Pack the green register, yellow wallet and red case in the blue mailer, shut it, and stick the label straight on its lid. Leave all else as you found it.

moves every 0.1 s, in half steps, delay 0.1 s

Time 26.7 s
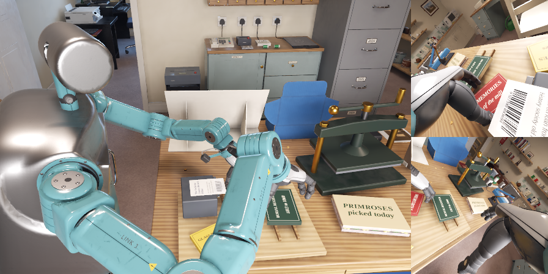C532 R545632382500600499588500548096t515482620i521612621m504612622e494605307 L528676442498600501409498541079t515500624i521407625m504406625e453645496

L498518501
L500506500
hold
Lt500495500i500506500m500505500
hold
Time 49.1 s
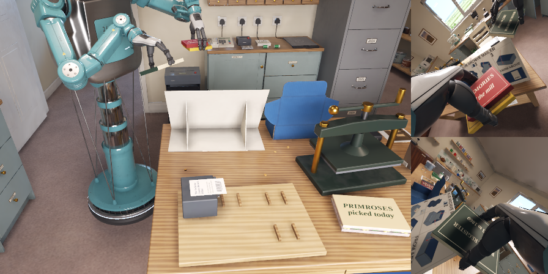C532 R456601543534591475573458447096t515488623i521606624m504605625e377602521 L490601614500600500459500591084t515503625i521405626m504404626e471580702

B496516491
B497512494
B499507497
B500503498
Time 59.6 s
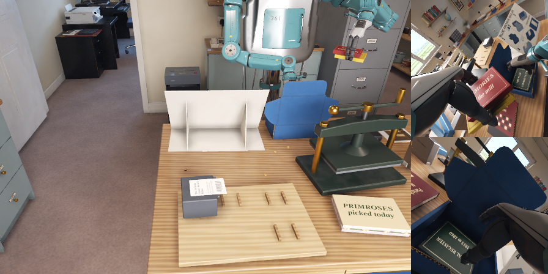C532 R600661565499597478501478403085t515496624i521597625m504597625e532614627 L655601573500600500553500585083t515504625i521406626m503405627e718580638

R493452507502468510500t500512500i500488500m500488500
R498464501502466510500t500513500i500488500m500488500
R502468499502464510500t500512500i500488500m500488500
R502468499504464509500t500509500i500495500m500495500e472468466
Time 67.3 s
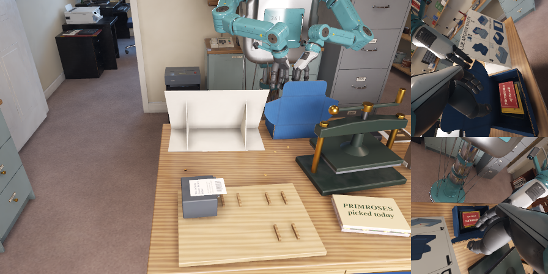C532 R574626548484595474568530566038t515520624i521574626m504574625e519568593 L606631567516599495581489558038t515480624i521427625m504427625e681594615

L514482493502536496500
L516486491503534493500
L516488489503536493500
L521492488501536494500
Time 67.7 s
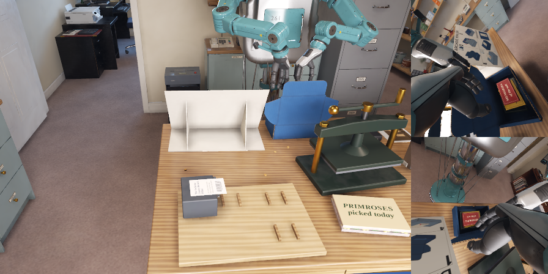C532 R574626548484595474568530566038t515520624i521574626m504574625e519568593 L609628565519598492593485535038t515480624i521427625m504427625e683589611

L524494486501536494500
L527496486503536493500
L529498485503536493500
L527500483501536494500
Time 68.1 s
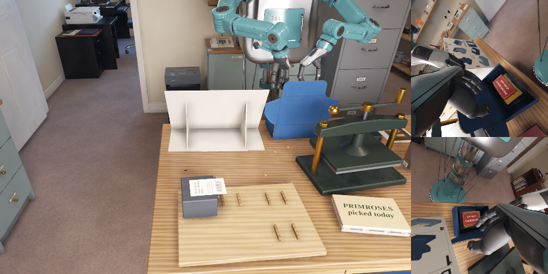C532 R574626548484595474568530566038t515520624i521574626m504574625e519568593 L614626562520597488598481509038t515480624i521427625m504427625e685585609

L529500482501536494500
L530500484503536493500
L529500485502536492500
L529500485500536493500
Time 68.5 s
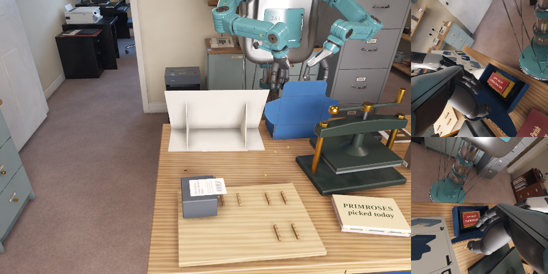C532 R574626548484595474568530566038t515520624i521574626m504574625e519568593 L620626558521596484596477483038t515480624i521427625m504427625e684581607

L529500485501536494500
L529500482503536493500
L529500482503536493500
L530500484501536494500
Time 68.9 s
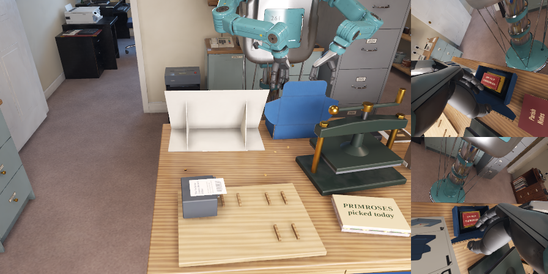C532 R574626548484595474568530566038t515520624i521574626m504574625e519568593 L626626555520596479587473458038t515480624i521427625m504427625e683578605

L527500486501534494500
L516500491501522494500
hold
L502500499
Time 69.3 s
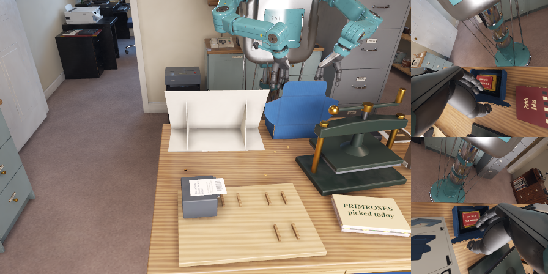C532 R574626548484595474568530566038t515520624i521574626m504574625e519568593 L631626552519595476576471441038t515480624i521427625m504427625e680575603

hold
R499506498 L502506499
R496534491 L504534492
R493562483500498500500 L509564484
R493570483 L507570483
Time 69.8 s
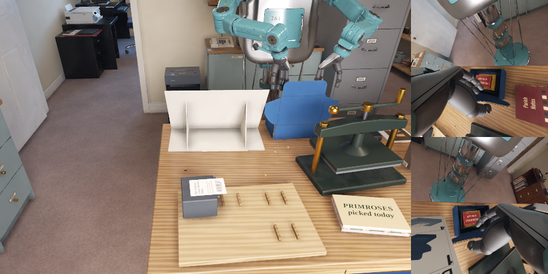C532 R573629548484595474568530566038t515520624i521574626m504574625e520569593 L631629552519595476576470442038t515480624i521427625m504427625e679576603

R496562488 L505562487
R498550494 L503548493
R499540498e514510503 L502540499
R500530500 L500530500
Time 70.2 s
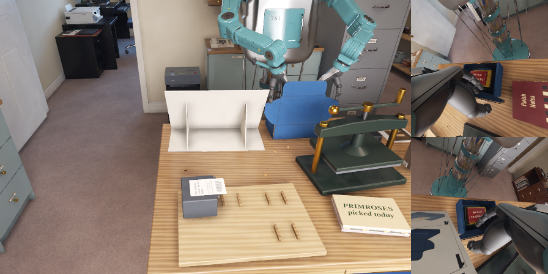C532 R572642545484595474568530567038t515520624i521574626m504574625e526575594 L633642549519595476576470442038t515480624i521427625m504427625e674580603

R501522497 L499522498500498500500
R503514493503508498500 L499514491504490502500
R507506485509518496500 L497506485508482504500
R507502483512524496500 L495500482511476505500
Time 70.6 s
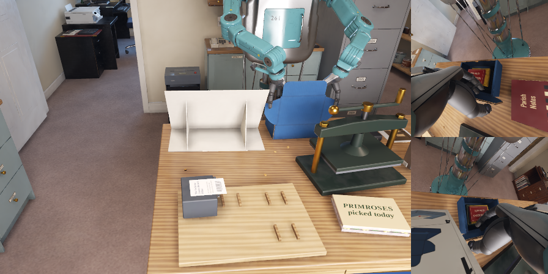C532 R572647544484595475569529566038t515520624i521574626m504574625e528576594 L633647548519596478577471444038t515480624i521427625m504427625e672582603

R507500483512530496500 L495500482512470506500
R507498485512534496500 L494498485512466506500
R506498488512532496500 L496498488511468505500
R504498492508520497500 L497500492505480504500
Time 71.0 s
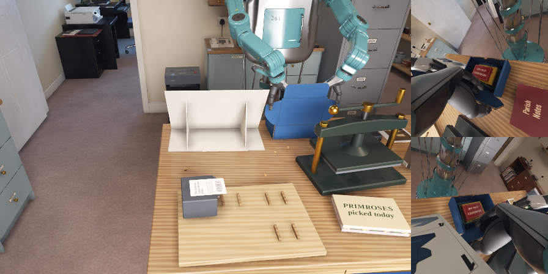C532 R574648542483598488583521552038t515520624i521574626m504574625e538576593 L632648545518598490589479459038t515480624i521427625m505427625e665580601

Lm499500500
hold
Lt501498501
R500500500498502501500t500502500m499499500 L500500500500496500500
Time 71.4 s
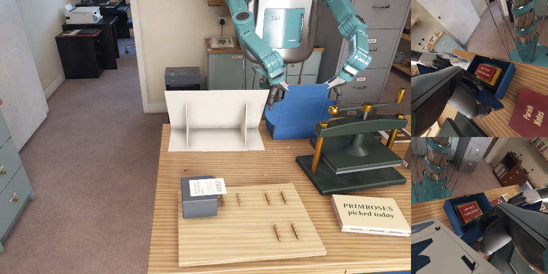C532 R574647541483598493587518545039t515519624i521574626m504574625e541575593 L631647545517598494592482466039t514481624i521427625m504427625e664579601

R503500501496516501500 L498498501497484499500
R503498505494530499500t501502500 L495498503494472502500t501497500e559520518
R505496507494536495500 L495498506492464503500
R504496509492538496500t502503500e426510513 L494498509492462503500
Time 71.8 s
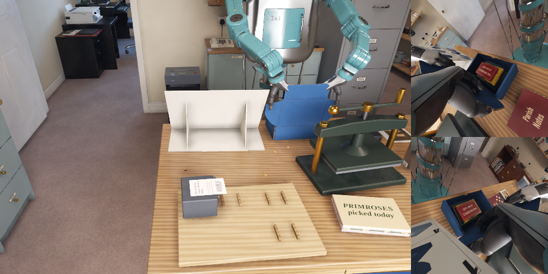C532 R575647541482598492591520536039t514519624i521574626m504573626e532577594 L631647545518598494595481476040t514481625i521427625m504426626e670581602

R506496513489538495500e428504516 L492496513490462502500t503497500
R506496520487536495500 L491496518485464503500t503496499
R507498527484534494500t503503500 L491498526483466504500
R507498531481530494500t503503500m500500499 L489500530481468504500t503497499
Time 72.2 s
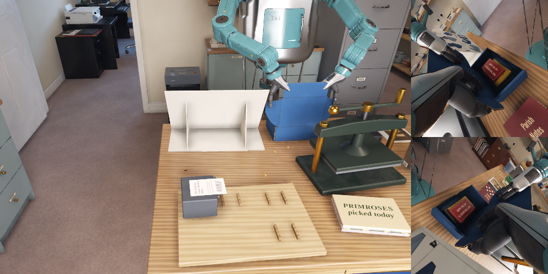C532 R575647544482598489598519509038t514519625i521574626m504573626e517579597 L630647547519598491598481504039t514480625i521427625m504427625e682586609

R508500536478526493500 L487502534478474503500
R510504539477522492500t504503500 L485504537476478504500t504498500
R515504536480518492500m499502500 L481504533479482505500
R518504529485512493500 L478504525485488503500t504499500
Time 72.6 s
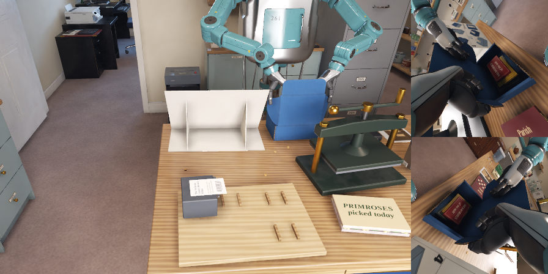C532 R577647550483596477598514487037t514521625i521574626m504572624e505580603 L627647554519596480596486525036t514479624i521427625m504428625e692590617

R519504521492502498500t503502499m499502501 L477502516490498500500
R521504517497492502500 L476502514496508498500
R522504514498486504500m500501501 L478504513499514496500
R518502512498486504500m501500500 L482504510499516496500t501497500
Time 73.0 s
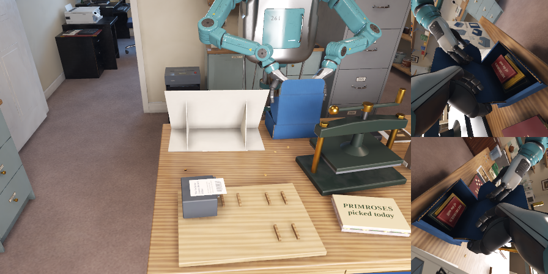C532 R581648555485594471598511484039t516519624i521574626m503574625e503583605 L623647558519594473595489529039t517481624i521427625m504427625e693593620

R510502508499490503500 L489502505
Rt501504500 Lt500496500
L498500501
Rt499502500i500497500m500497500 Lt499498500i500503500m500503500
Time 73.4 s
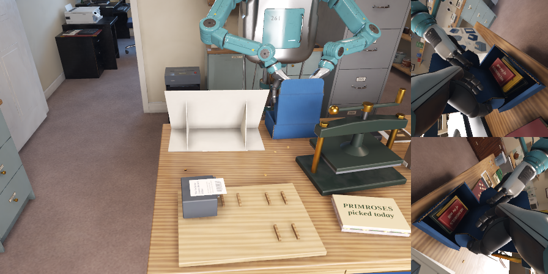C532 R583648557485594469599513491039t517519624i521574626m504574625e505583604 L621648559519594471597487522039t517481625i521427625m504427625e692593619

Rt499500500i500494500m500495500 Lt499499500i500505500m500505500
Rt499500500m500495500 Li500505500m500505500
Ri500494500m500495500 Li500506500m500505500
Ri500494500m500495500 Li500506500m500505500
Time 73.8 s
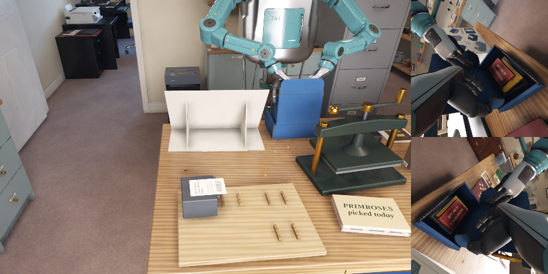C532 R583648557485594469599513491036t515518625i521569626m504569625e505583604 L621648559519594471597487522036t515482625i521432626m504431625e692593619

Ri500494500m500495500 Li500506500m500505500
Ri500494500m500495500 Li500506500m500505500
Ri500494500m500495500 Li500506500m500505500
Ri500494500m500495500 Li500506500m500505500
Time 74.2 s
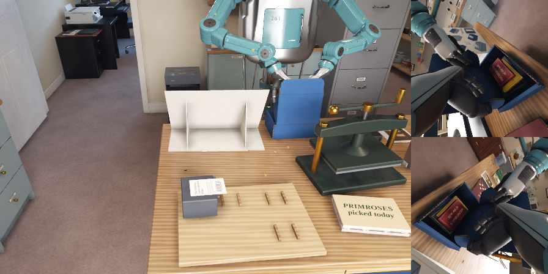C532 R583648557485594469599513491030t515517625i521561626m504563625e505583604 L621648559519594471597487522029t515482625i521439626m504437625e692593619

Ri500494500m500495500 Li500506500m500505500
Ri500493500m500495500 Li500506500m500505500
Rm500495500 Li500505500m500506500
Ri500496499m500494500 Li500504499m500506499
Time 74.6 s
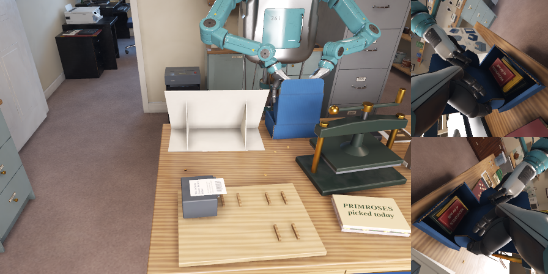C532 R583648557485594469599513491024t515517625i521554626m504557626e505583604 L621648559519594471597487522023t515482625i521446626m504444626e692593619

Rt500505500i500496499m500499500 Lt500492499m500500499
Rt501510499i500495498m500500499 Lt501488498i500504498m501500499
Rt501514498i499493497m500499498 Lt501483497i499506497m501500499
Rt501517497i499492497m500497498 Lt501485497i499506497m500502499
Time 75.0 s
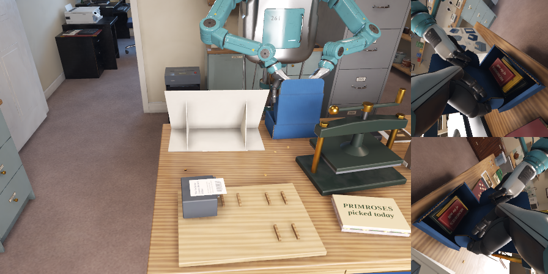C532 R583648557485594469599513491017t515519625i521548625m504554625e505583604 L621648559519594471597487522015t515479624i521451625m504447625e692593619

Lt501487497i499506498m500504499
Rt501512497i499495498m500496499 Lt501490498
Rt501511498m500496500 Li500505499m500503500
Rt501512498m500496500 Lt501489498i500506498m500503500
